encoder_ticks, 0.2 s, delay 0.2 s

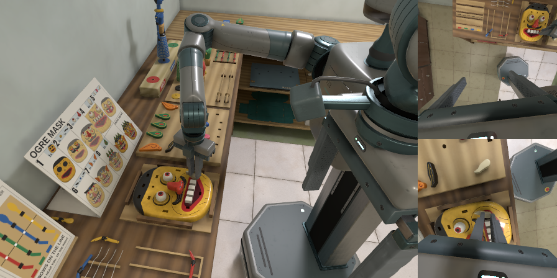R joints 98 18 -110 108 -88 71 34, 530 -25 44, 0 -1 -100, -81 59 0, 17. L joints 6 130 20 107 137 -99 27, 377 436 468, 0 0 -100, 0 -100 0, 128. Torso joints 671. Base. Camera 564 604 795, -9 -73 -68, -99 11 2
3167,2252,793,3277,1050,2856,2440,17,2121,3527,2280,3268,3605,917,2351,128,671,0,0,2048

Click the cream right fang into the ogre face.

3168,2256,793,3282,1044,2853,2443,6,2121,3527,2280,3268,3605,917,2350,128,671,0,0,2048
